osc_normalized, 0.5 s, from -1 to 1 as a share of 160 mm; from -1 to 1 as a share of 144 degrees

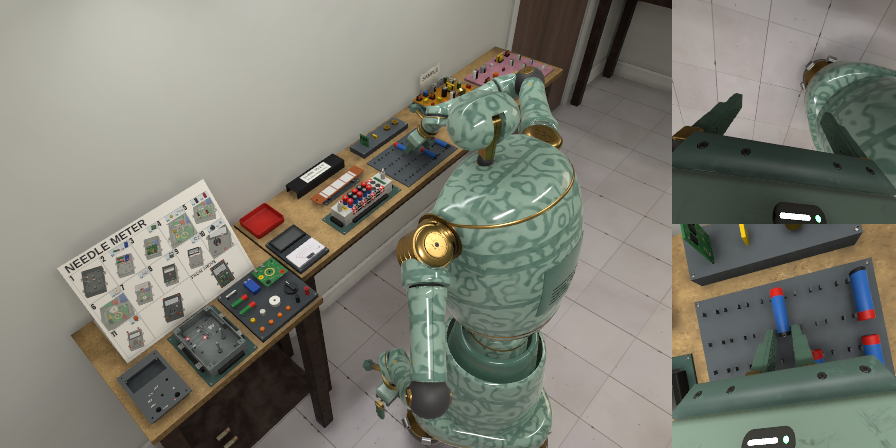R 567 -276 828, 50 0 -87, 0 -100 0, 22. L 109 341 497, 0 0 -100, 1 -100 0, 110. Base. Camera -347 895 1983, 53 -46 -71, -71 -70 -7

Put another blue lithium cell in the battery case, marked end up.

[0.000, -0.001, -0.029, 0.000, 0.000, 0.000, 0.71, 0.000, 0.000, 0.000, 0.000, 0.000, 0.000, -1.00, 0.000, 0.000, 0.000]
